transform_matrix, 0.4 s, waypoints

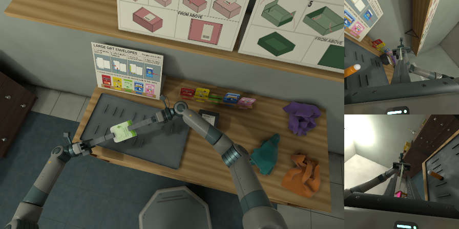R 574 162 236, -22 97 -10, 33 -2 -94, 30. L 550 258 225, 22 -97 11, -34 3 94, 0. Base. Camera 283 6 1131, 35 -5 -93, -12 -99 1
right matrix: 0.916 0.334 -0.222 0.574 0.243 -0.023 0.970 0.162 0.318 -0.942 -0.103 0.236; gripper: 0.030
left matrix: 0.915 -0.337 0.220 0.550 0.243 0.028 -0.970 0.258 0.321 0.941 0.107 0.225; gripper: 0.000
base: 0.000 0.000 0.000

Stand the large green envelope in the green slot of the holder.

right matrix: 0.916 0.333 -0.222 0.546 0.244 -0.024 0.970 0.194 0.317 -0.943 -0.103 0.225; gripper: 0.042
left matrix: 0.915 -0.338 0.219 0.550 0.242 0.028 -0.970 0.258 0.321 0.941 0.108 0.225
